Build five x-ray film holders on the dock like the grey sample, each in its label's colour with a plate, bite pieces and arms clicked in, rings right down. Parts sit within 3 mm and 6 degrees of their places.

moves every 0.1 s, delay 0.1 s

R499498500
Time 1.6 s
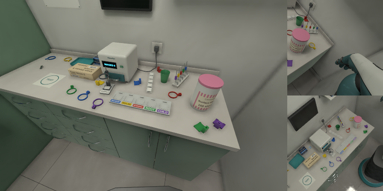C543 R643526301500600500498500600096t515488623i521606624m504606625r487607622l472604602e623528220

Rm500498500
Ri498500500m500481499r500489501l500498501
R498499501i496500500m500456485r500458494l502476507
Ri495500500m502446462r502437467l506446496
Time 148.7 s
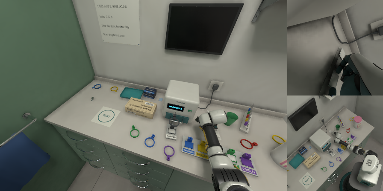C540 R622664371543590492518499598022t517521607i517571607m506544571r491540563l479539557e573621275

R499488499m500500497l500500498
R499490499m500500497r499501498l500501498
R499494499
hold
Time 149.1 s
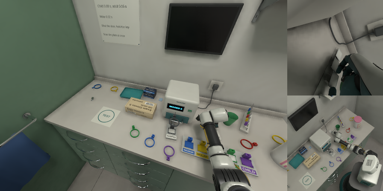C540 R622661371543590492518499598021t517521607i517571608m507544567r490541560l479540554e574621275

hold
R497493497500499500500
R493489494500497500500
R488489489501493499500
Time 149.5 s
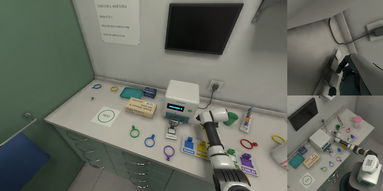C540 R622659370543590493517499598021t517521607i517571608m507544567r490541560l479541554e574621274

R483491484501489499500
R481491480500487499500
R480491480500486499500
R480492481500486499500
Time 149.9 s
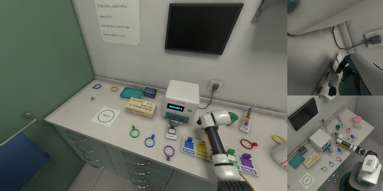C540 R615656365546589501502498600021t517521607i517571608m507544567r490541560l479541554e577626262

R480492482499486499500
R480491483499486499500
R479490483499485499500
R479491483500485499500
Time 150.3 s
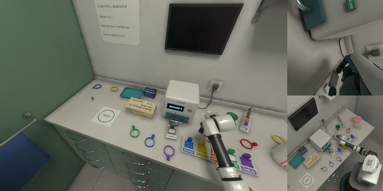C540 R608653359546588509484499599021t517521607i517571608m507544567r490541560l479541554e580627255

R479490483500486499500
R478491483499486500500
R477491483499486500500
R475493482499485499500
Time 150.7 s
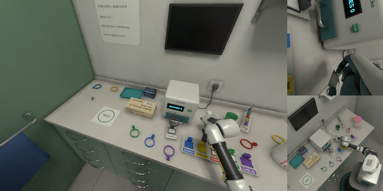C540 R598649351544588519461500592021t517521607i517571608m507544567r490541560l479541554e585627244

R474494481500485499500
R474495481500486500500
R473496480499486500500
R473498480499486500500
